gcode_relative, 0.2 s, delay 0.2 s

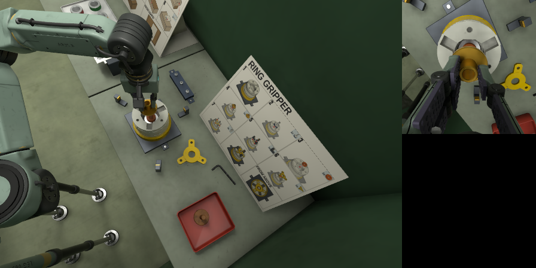R 581 135 181, 0 0 -100, 92 -39 0, 22. Base. Camera 537 -190 760, 24 27 -93, 90 -42 11

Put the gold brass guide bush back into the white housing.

G91 G1 X0.3 Y0.2 Z-0.4 A0.0 B0.0 C0.0 S0.1
